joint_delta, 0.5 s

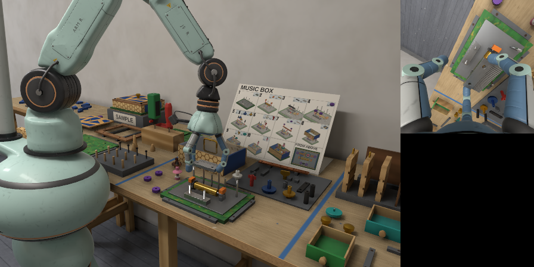R joints 56 26 117 -9 41 -49, 196 -360 125, -19 -1 -98, 98 0 -19, 84, tips 0 -48 147, 45 24 147, -45 24 147. Torso joints 322. Base. Camera -435 -840 466, 76 58 -30, 61 -79 1

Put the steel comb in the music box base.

R525536544478419501485t500500500i474495496m526495496 B500500500
